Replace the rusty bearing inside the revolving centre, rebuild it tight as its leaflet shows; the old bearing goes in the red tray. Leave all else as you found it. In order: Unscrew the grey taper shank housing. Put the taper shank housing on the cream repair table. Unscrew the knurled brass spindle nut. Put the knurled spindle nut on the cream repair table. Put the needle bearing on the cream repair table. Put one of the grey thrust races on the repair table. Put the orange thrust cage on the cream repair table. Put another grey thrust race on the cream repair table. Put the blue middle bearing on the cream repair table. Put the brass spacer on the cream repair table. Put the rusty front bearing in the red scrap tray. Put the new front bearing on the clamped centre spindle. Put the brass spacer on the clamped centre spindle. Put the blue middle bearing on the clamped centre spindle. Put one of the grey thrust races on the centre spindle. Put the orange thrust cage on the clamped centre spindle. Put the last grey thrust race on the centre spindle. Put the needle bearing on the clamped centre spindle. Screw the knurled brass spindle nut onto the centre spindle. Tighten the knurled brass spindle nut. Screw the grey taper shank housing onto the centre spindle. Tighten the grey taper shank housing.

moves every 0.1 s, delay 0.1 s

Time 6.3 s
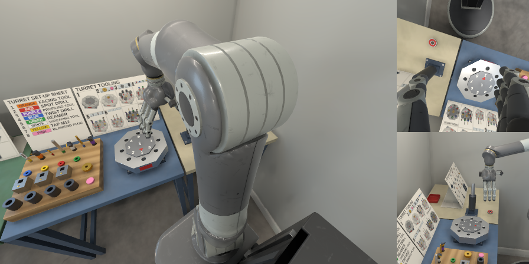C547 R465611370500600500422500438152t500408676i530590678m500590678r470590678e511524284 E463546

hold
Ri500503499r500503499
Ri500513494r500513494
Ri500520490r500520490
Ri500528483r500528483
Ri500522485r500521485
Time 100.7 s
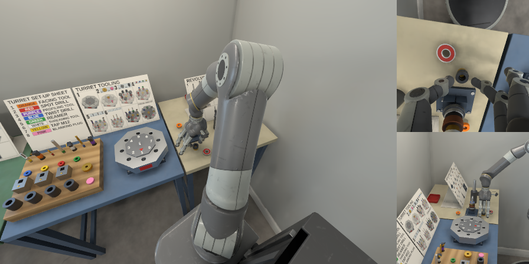C547 R497668389496600499412496453039t500467676i530602674m500530678r470599674e525535320 E463546

R491466531499507499500t500498500i500514490r500516489
R489468536499508500500i500513490r500513490
R489472535500508500500i500510492r500511492
R491478531500508500500
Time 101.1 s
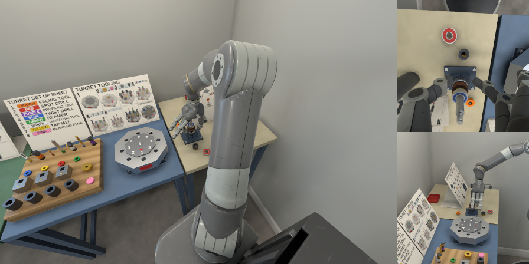C547 R492653403497600498407496463044t500465676i530620661m500533678r470619661e523535322 E463546

R493492522500505500500r500503498
R496505514
R499513506i500501499
R500514501
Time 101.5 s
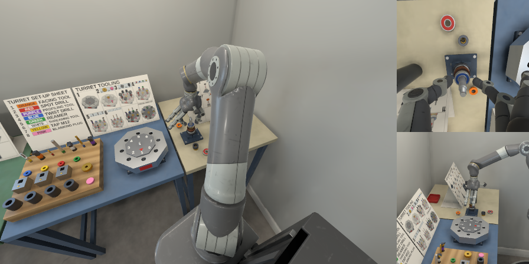C547 R489651411497600498405496469044t500465676i530624658m500533678r470624657e522539328 E463546

R500509500
Rr500501499
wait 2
R500501499t500505500m500495500
hold
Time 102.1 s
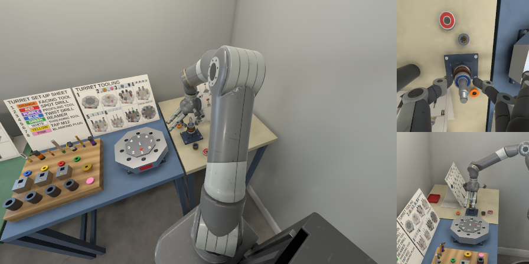C547 R490654412497600499405497468044t500465676i530625657m500533678r470624658e522540330 E463546

R500501500t500505500m500495500
Rt500501500m500495500
Rt500502500i500499501m500496499r500501499
Rt500506498i500494505m500490497r500498502
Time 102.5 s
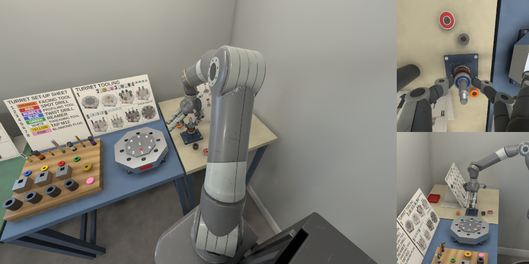C547 R490655412497600499405497468036t500469676i530625657m500528678r470623658e522540330 E463546

Rt500510497i500493506m500484495r500494505
R500499500t500511497i500492506r500491507
R500493500t500511497i500492506m500484495r500491507
R500485500i500492506r500494505
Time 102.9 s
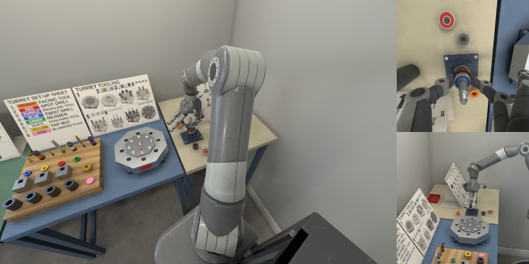C547 R490655411497600499405497468034t500470675i530618662m500527678r470616664e522540330 E463546

R500477499i500492505r500497502
R500472499i500492505
R500470500i500492505r500498501
R499471500i500492505r500497502
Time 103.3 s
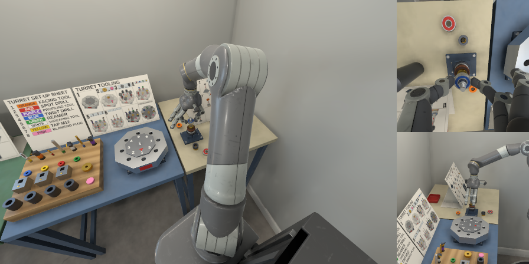C547 R490645411497600499405497468034t500470675i530608669m500527678r470609670e521538326 E463546

R497475503i500492505r500497502
R494482506500501500500
R488497512500506500500
R482512517500510500500
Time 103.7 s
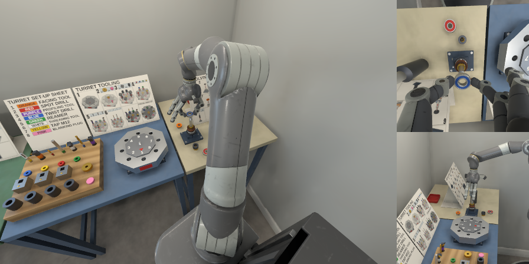C547 R488635413497600499405497469034t500470675i530599675m500527678r470606672e520536324 E463546

R477525522500512500500
R475533525500513500500
R475537525500514500500
R476539523501514500500e489526530
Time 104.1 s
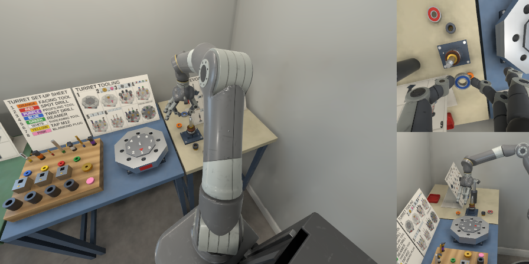C547 R479644422497600499401497486034t500470675i530598675m500527678r470605672e516544335 E463546

R479542519501510500500
R485543515501506501500
R490538509501503501500
R496529504
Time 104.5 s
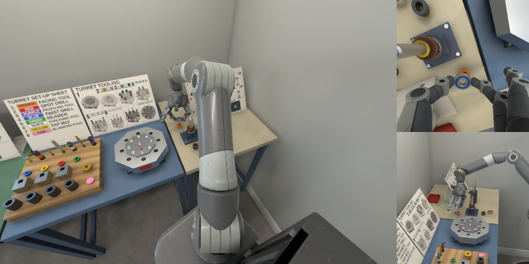C547 R469662430497600499400497502034t500470675i530598675m500527678r470605672e511556348 E463546

R499519501
R500512500
R500505500501500500500
R500501500
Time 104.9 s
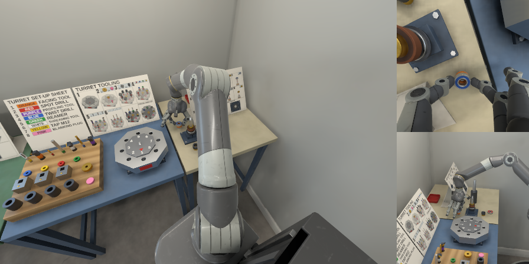C547 R468672431496600500400496503034t500470675i530598675m500527678r470605672e510560351 E463546

hold
hold
Rt500505499m500492498
R500498500t500501500m500499500
Rt500498500m500501500
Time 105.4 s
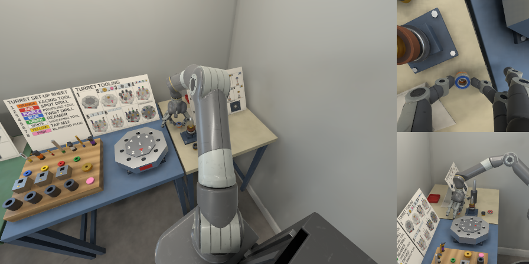C547 R468672431497600500400497503034t500470676i530598675m500527678r470605672e509560351 E463546

R500497500t500497500m500502500
R500492500t500496500m500503500
R501485499
R506476494500499500500t500499500i500510494m500503500r500507495
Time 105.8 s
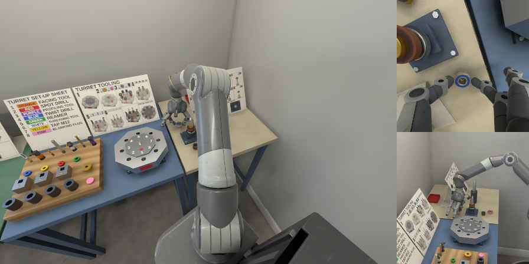C547 R468670431497600500400497503040t500467676i530598675m500530678r470605672e510559350 E463546

R512470488500497500500t500499500i500515491r500510493
R519471481500492500500i500520487r500511492
R524476477500486500500i500515490r500511491
R528479473499484500500i500511491r500510492
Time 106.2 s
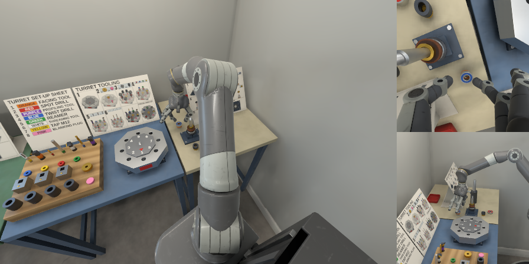C547 R473659426496600501400496497044t500465676i530612667m500532678r470614666e513551343 E463546

R530481471499485500500r500508494
R526487475499487500500i500505496
R519494481499489499500
R512504488499493499500i500504496r500501499
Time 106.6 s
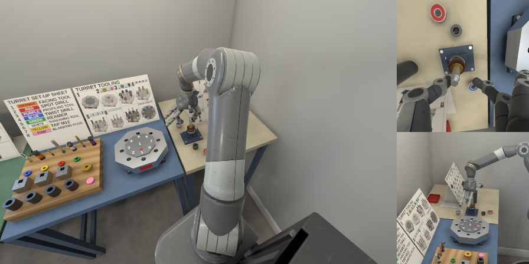C547 R485651415496600500403496474044t500465676i530621661m500533678r470624658e521541331 E463546

R507511493
R504514497
R502514499r500502498
R500508500
